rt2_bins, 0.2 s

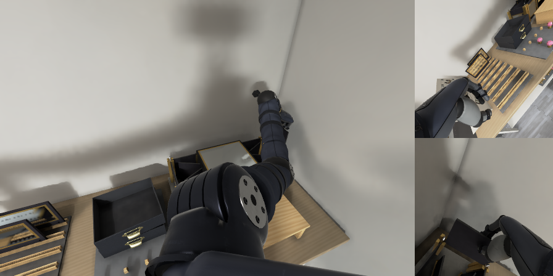R -152 -850 267, -3 -9 -100, -87 -49 7, 1, tips 15 37 124, 24 53 126, 6 53 125, -10 43 56, -22 41 51. L 661 130 281, 4 0 -100, -23 97 -1, 17, tips 15 -31 124, 24 -63 125, 7 -63 125, -10 -40 66, -22 -39 59. Base. Head -81 37. Camera 63 -86 767, 12 -79 -60, -99 -15 0

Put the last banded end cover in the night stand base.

0 127 130 123 124 126 128 255 128 128 128 128 128 128 128 128 128 128 128 128 128 128 128 128 128 128 128 128 128 209 128 128 128 128 128 128 128 128 128 128 128 128 128 128 128 128 128 128 128 128
